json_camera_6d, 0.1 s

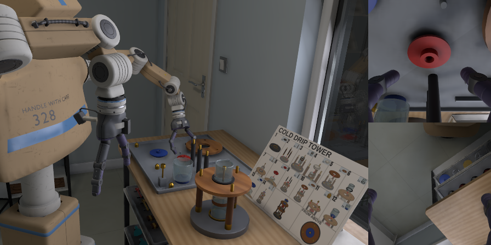R -161 115 773, -5 94 33, 27 -30 91, 126, tips 0 -74 146, 0 74 147. L 0 124 1572, 16 99 -5, 88 -11 46, 76, tips 0 47 146, 0 -46 147. Base. Camera 687, 5 -94 -33
{"right": {"position": [-0.161, 0.115, 0.773], "rotation": [-0.960, -0.134, 0.245, 0.275, -0.300, 0.913], "gripper": 0.126, "thumb": [0.000, -0.074, 0.146], "index": [0.000, 0.074, 0.147]}, "left": {"position": [0.000, 0.124, 1.572], "rotation": [-0.445, 0.120, 0.887, 0.882, -0.115, 0.458], "gripper": 0.076, "thumb": [0.000, 0.047, 0.146], "index": [0.000, -0.046, 0.147]}, "base": [0.000, 0.000, 0.000]}

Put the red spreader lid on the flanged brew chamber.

{"right": {"position": [-0.161, 0.115, 0.773], "rotation": [-0.960, -0.134, 0.245, 0.275, -0.302, 0.913], "gripper": 0.126, "thumb": [0.000, -0.074, 0.146], "index": [0.000, 0.074, 0.147]}, "left": {"position": [0.000, 0.129, 1.574], "rotation": [-0.447, 0.117, 0.887, 0.881, -0.111, 0.459], "gripper": 0.076, "thumb": [0.000, 0.046, 0.146], "index": [0.000, -0.045, 0.147]}, "base": [0.000, 0.000, 0.000]}
